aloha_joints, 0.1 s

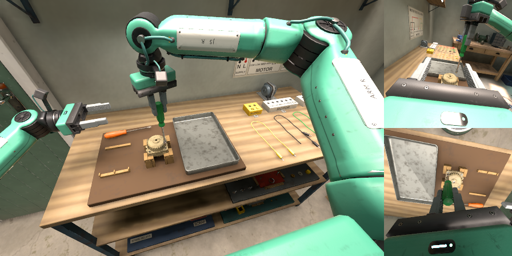R joints 110 22 -92 96 -72 93 -124, 548 -26 290, 1 0 -100, -33 95 0, 21. L joints 52 48 -47 93 148 -58 104, 618 152 259, 0 -100 2, -100 0 0, 75. Torso joints 585. Base. Camera 136 -20 582, 71 -19 -68, -26 -97 0
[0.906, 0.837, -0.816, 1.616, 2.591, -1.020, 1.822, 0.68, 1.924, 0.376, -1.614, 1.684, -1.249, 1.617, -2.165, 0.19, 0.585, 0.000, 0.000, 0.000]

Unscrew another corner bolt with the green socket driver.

[0.906, 0.837, -0.816, 1.615, 2.591, -1.020, 1.821, 0.68, 1.978, 0.356, -1.672, 1.669, -1.202, 1.574, -1.673, 0.00, 0.585, 0.000, 0.000, 0.000]
